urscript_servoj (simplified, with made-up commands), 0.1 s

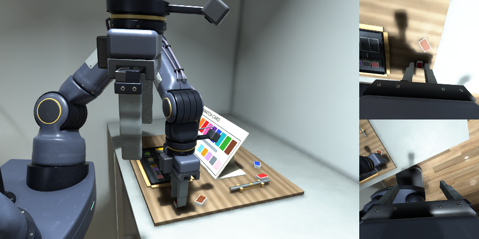R joints -37 -2 -14 97 -19 93 23, 340 -201 287, 0 0 -100, 0 -100 0, 110. L joints -9 42 29 106 -43 58 86, 400 19 37, 0 0 -100, 38 -93 0, 27. Torso joints 429. Base. Camera 385 -518 406, 2 95 -31, 100 -1 4
right: servoj([-0.6385, -0.0295, -0.2410, 1.6873, -0.3293, 1.6216, 0.4042])
right: rq_move(0)
left: servoj([-0.1571, 0.7307, 0.4978, 1.8440, -0.7535, 1.0041, 1.4975])
left: rq_move(193)
set_torso([0.429])
set_base([0.000, 0.000, 0.0000])

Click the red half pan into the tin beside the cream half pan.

left: servoj([-0.1595, 0.7396, 0.4886, 1.8507, -0.7624, 0.9880, 1.5062])
set_base([0.000, 0.000, -0.0003])
